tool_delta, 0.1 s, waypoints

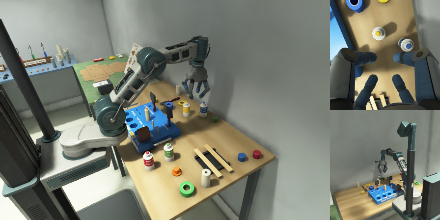R 120 494 931, -7 99 10, 84 12 -54, 53, tips 0 -37 157, 36 0 157, 0 36 157, -36 0 157. Base. Camera 676, -4 53 85, 100 8 0

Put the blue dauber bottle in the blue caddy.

R557520526490494475499t500501500i500500500m500500500r500500500 B500500500
